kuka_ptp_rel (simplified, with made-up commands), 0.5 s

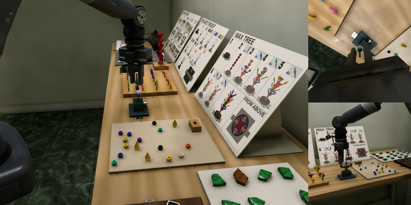R joints -10 47 69 0 64 -13, 588 92 109, 0 0 -100, 40 -92 0, 24. Torso joints 546. Base. Camera 102 -608 420, 57 70 -43, 77 -63 -1

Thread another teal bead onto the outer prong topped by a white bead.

PTP_REL {A1 0.11, A2 -2.43, A3 -1.60, A4 0.01, A5 4.03, A6 -0.13}
